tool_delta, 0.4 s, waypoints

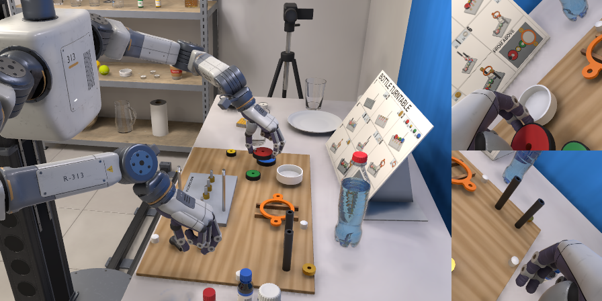R -62 587 710, 0 100 0, 100 0 0, 22, tips 15 29 124, 24 66 125, 6 66 125, -10 40 66, -21 39 60. L 106 605 1151, 1 100 0, -94 1 34, 53, tips 15 -13 124, 24 -81 125, 6 -81 125, -10 -41 57, -21 -41 52. Camera 689, 0 46 89, 100 0 0

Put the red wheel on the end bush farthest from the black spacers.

R500500500500500500499t500500500i500499500m500500500r500500499l501500500 L572578498499501500485t501486499i499508499m500507498r500498499l500500500
